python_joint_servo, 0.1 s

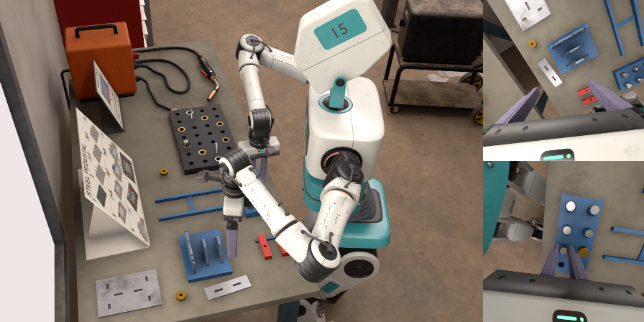R joints 106 13 -103 121 -80 74 -5, 290 -6 41, -1 0 -100, 94 33 -1, 23. L joints 105 78 -78 120 107 -112 46, 336 355 178, 0 0 -100, 0 -100 0, 128. Torso joints 311. Base. Camera 258 1327 1308, 5 -75 -66, -100 -8 2
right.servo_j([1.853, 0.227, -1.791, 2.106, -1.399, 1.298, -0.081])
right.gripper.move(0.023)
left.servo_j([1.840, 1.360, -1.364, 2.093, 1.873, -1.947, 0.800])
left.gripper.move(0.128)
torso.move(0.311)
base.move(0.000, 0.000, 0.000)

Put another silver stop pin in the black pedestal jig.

right.servo_j([1.895, 0.243, -1.732, 2.099, -1.328, 1.344, -0.103])
right.gripper.move(0.010)
